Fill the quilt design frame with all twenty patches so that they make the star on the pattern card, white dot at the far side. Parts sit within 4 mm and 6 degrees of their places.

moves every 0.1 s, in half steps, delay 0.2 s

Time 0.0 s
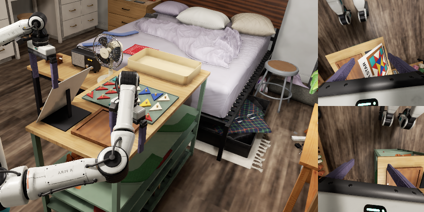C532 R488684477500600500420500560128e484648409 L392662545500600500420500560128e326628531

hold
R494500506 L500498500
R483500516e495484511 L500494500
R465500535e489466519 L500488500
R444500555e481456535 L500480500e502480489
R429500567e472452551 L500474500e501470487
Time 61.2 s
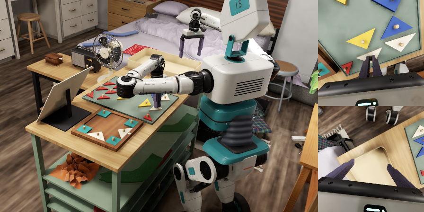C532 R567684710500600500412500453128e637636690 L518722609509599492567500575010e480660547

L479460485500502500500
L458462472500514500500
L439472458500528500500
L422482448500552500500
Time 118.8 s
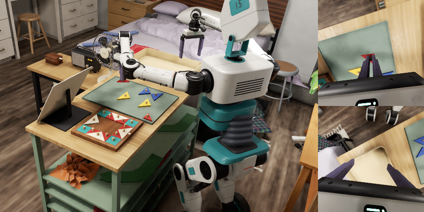C532 R567684710500600500412500453128e637635690 L464710657499600501560500580010e482658589

L496502371497554498500
L496502371497554498500
L492502371498554499500
L486500372499554497500
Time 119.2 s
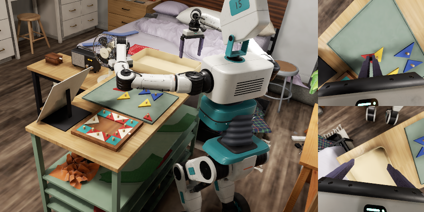C532 R567684710500600500412500453128e637635690 L463710630499600501587501550010e478659560

L481500374499552497500
L475502375498552499500
L467506377498554499500
L458512384498554499500e543494425
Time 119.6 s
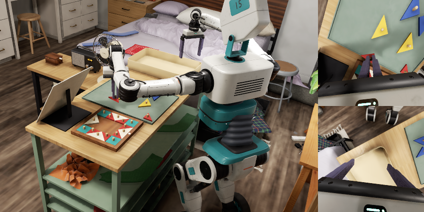C532 R567684710500600500412500453128e637635690 L460710602500600501599500512010e484657534

L454514398497552501500e536500445
L457512416499550502500e527500463
L467512443499538502500
L477510465497524501500
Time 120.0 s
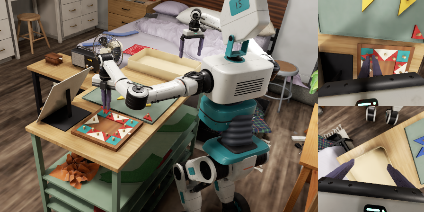C532 R567684710500600500412500453128e637636690 L451712578500600501596500473010e493656518

L489506484497512501500
hold
hold
hold
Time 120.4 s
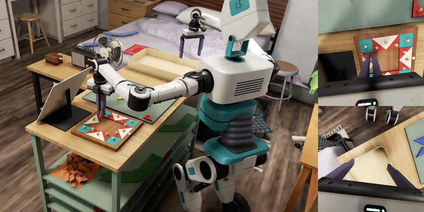C532 R567684710500600500412500453128e637635690 L447714571500600500591500458010e496656515

L500516500
L501530498500502500500
L500530500
L500522500
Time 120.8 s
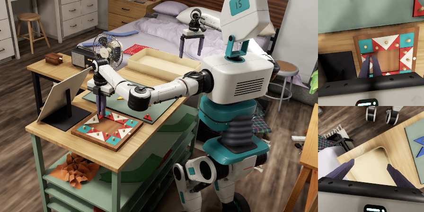C532 R567684710500600500412500453128e637635690 L447717571500600500591500458010e496656514

L498514503
L494506506502500501517
L494502506
hold
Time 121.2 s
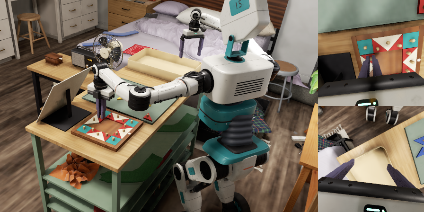C532 R567684710500600500412500453128e637635690 L447721571500600500590500457010e496655514

hold
hold
hold
L500496500
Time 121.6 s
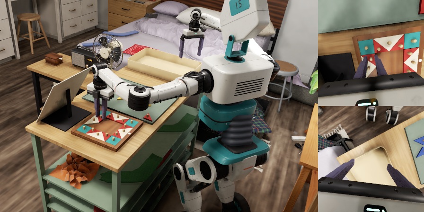C532 R567684710500600500412500453128e637635690 L446721572500600500590500457027e496655515

L500484500
L503470499
L515462502
L532464505
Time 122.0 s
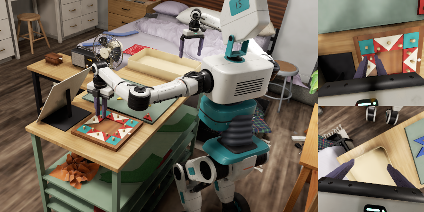C532 R567684710500600500412500453128e637635690 L446719572500600500590501457027e496655515

L559474510501510498500e516502482
L588486516502526497500e524504472
L614494520506548494500e528508470
L631500523508566491500
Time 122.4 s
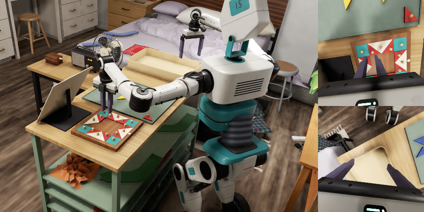C532 R567684710500600500412500453128e637636690 L456712574500600501588501452027e498655512

L639508526509574489500
L639514526507578488500
L625516522504578486500e498510499
L605516519504574486500
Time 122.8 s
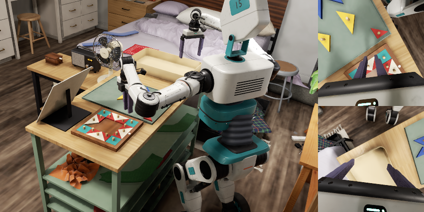C532 R567684710500600500412500453128e637635690 L484712579506600505554501416027e504656506

L573514514503556488500
L547512507501536491500
L523508505501518494500
hold
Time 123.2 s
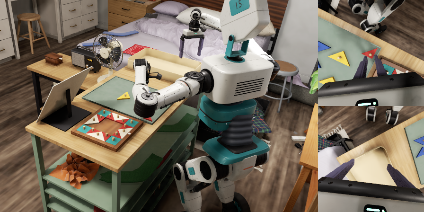C532 R567684710500600500412500453128e637635690 L504716582515599501510500401027e503657507

hold
hold
L500516500
L500532500
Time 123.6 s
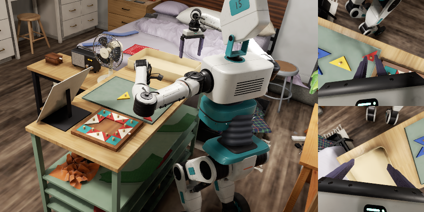C532 R567684710500600500412500453128e637635690 L506716583517598501505500400027e502657508

L500528500
L499514502500500500473
hold
L500502500
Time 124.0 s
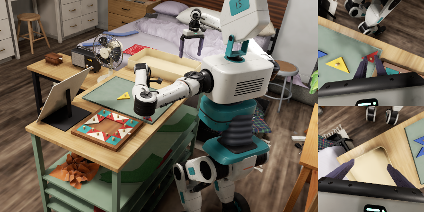C532 R567684710500600500412500453128e637635690 L506721583517598501505500400027e502657507

hold
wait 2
L500498500
L500488500
L498474499
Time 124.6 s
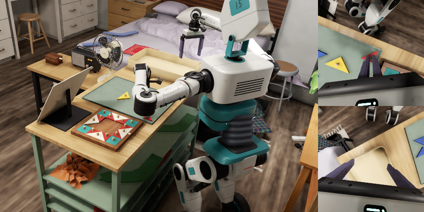C532 R567684710500600500412500453128e637635690 L506722583517598501505500400010e502656508

L487464494
L472460488500498500500
L446464477500488500500e511508490
L420470466498472499500
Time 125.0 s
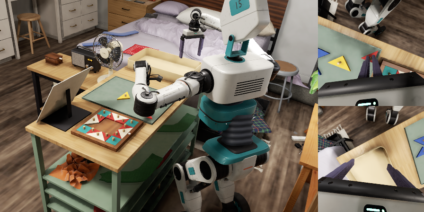C532 R567684710500600500412500453128e637635690 L505717582517598501505500400010e503657507

L398482457498444499500
L383492450499422502500
L377498449498412503500e514500488
L375500448498410503500e505504496
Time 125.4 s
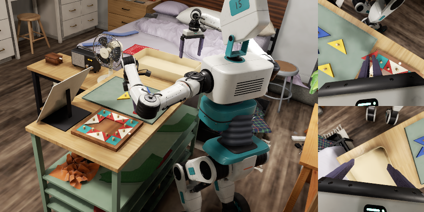C532 R567684710500600500412500453128e637636690 L488710575518598505528500404010e506657504

L375506448499410502500
L378512447499410502500
L388516453498410503500
L406516462498414503500e487500511
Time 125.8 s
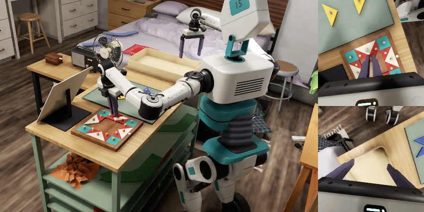C532 R567684710500600500412500453128e637635690 L462710564512598515582499442010e508657503

L432512473498434503500
L458510484498458503500
L481506493499480502500
hold
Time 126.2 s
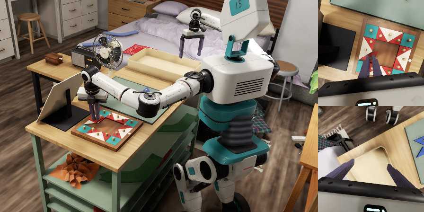C532 R567684710500600500412500453128e637636690 L442713555501598518600499499010e505656505

hold
hold
L498516499
L498532499500502500500
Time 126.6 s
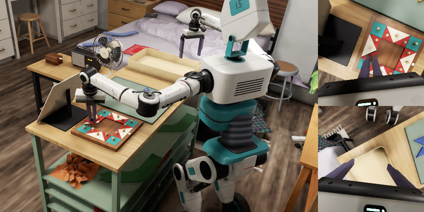C532 R567684710500600500412500453128e637635690 L439714554499598517600500508010e505656505

L500532500
L500522500
L495512501
L490506501500500500517
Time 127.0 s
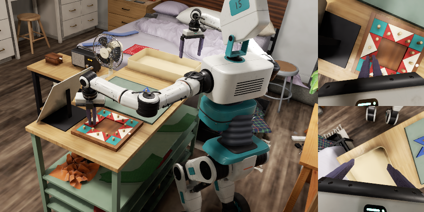C532 R567684710500600500412500453128e637635690 L439719554499598517600500507010e505656505

hold
hold
hold
hold
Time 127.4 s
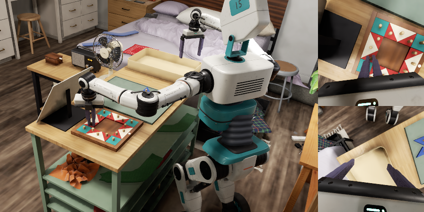C532 R567684710500600500412500453128e637635690 L438720554500598517600499507010e504656506

hold
L500496500
L500484500
L502470501
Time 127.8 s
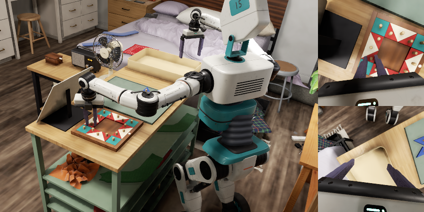C532 R567684710500600500412500453128e637635690 L438720554499598517600500507027e504656506

L508464510
L518464525e500504500
L534476548497506501500e495506504
L547490573497512501500
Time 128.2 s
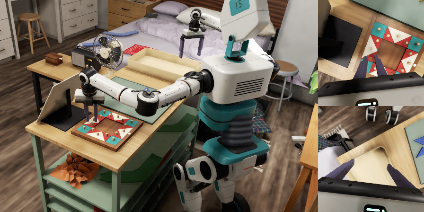C532 R567684710500600500412500453128e637635690 L439714556499598517600500507027e504655506

L558498594496522500500
L563500608494532499500
L563500615493536500500
L560502618493538500500
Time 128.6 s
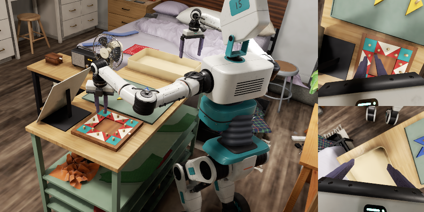C532 R567684710500600500412500453128e637636690 L450711573500599514600501494027e502656508

L553500621493538500500
L549502623493536500500
L544508625493536503500
L538514623495536504500
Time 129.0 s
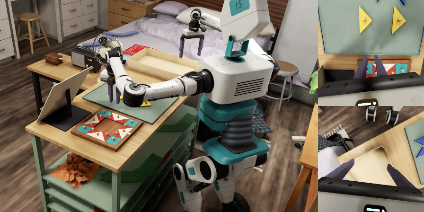C532 R567684710500600500412500453128e637635690 L462712599503600508594500466027e490656523

L530516612495536504500e466508610
L522516595495536504500e478502599
L513512567496526502500
L508512540499516502500
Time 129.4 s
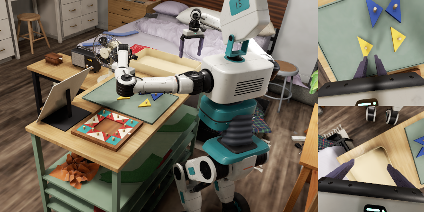C532 R567684710500600500412500453128e637635690 L470715625501600502581500442027e480659548

L503508518501508503500
hold
L500500500
hold
